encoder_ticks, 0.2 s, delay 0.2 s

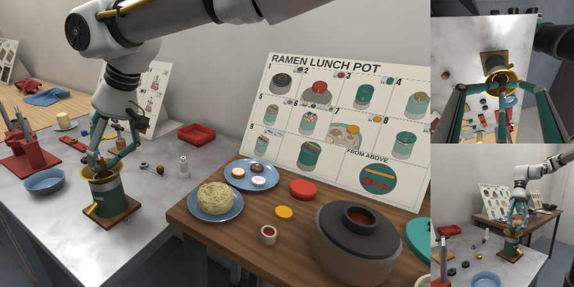R joints 78 37 -112 132 70 -53 -48, 318 44 137, -18 37 -91, -79 50 35, 16, tips 0 -15 198, 12 8 199, -13 7 199. Torso joints 485. Camera 84 -437 441, 72 51 -47, 58 -81 0
2930,2469,777,3551,2843,1442,1496,16,0,-15,198,12,8,199,-13,7,199,485

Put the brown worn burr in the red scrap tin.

2980,2478,795,3586,2894,1428,1507,2,0,-1,194,-7,-4,191,4,-2,192,485
